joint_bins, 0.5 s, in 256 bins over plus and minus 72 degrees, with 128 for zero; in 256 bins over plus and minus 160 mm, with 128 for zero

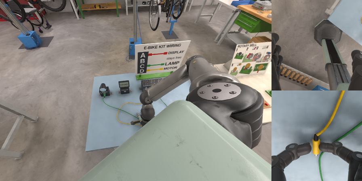R joints 53 58 -104 126 -60 -42 171, 254 -242 8, 0 0 -100, 93 -37 0, 11, tips 0 -18 129, 23 100 132, 0 11 131, -23 102 129. L joints 162 45 -126 125 -82 49 -113, 382 251 517, 0 0 -100, 0 -100 0, 126, tips 0 76 145, 23 -74 147, 0 -74 147, -23 -74 147. Torso joints 925. Base. Head -38 54. Camera 111 -46 762, 46 -37 -81, -62 -78 0

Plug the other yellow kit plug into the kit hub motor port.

128 128 128 128 128 128 128 0 128 133 125 128 126 130 128 118 122 128 126 130 128 128 128 128 128 128 128 255 128 128 128 128 128 128 128 128 128 128 128 128 128 128 128 128 128 128
